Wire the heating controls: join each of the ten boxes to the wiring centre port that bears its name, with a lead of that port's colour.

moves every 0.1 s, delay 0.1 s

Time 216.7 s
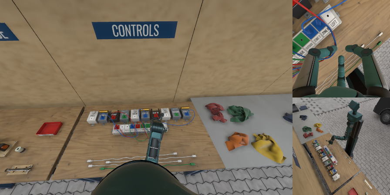C545 R532681335538592508542491409027t500478652i519511653m481511652e504649253

R527533451494493476500
R527536457494494479500
R525536466495496486500
R520530476497498493500
R513521485
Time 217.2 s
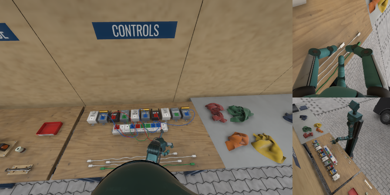C545 R546697312569572507544466417027t500478652i519511653m481511652e498649229

R506512492
R502504497
hold
R500500500
hold
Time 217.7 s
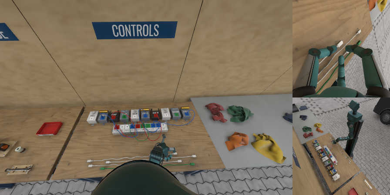C545 R550703307570571506543465417027t500478652i519511653m481511652e496648227

hold
R502502501
R513510502500505500500
R523519503501509500500
R523522503501507500500
R515519501500503500500
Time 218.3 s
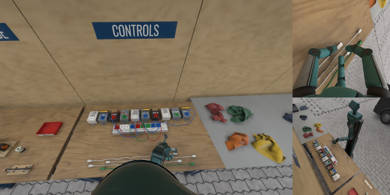C545 R555707308571571502538465414027t500478652i519511653m481511652e496649231

R508514500
R505509500t500503500i497498500m502499500
R502505500t500505500i495497500m504498500
R501505499
R501507500t500503501i496498500m503498501
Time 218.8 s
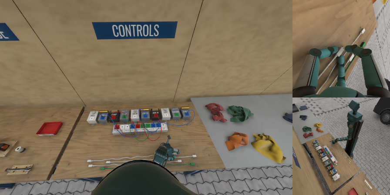C545 R560713308571571501536465413022t500482652i517510653m483510652e498649235

R501509500t500501500i497498499m502499500
Rt500505498i491495496m508496497
Rt500510495i485491491m514492492
Rt500512494i485491490m516491491
Rt500511495i489494493
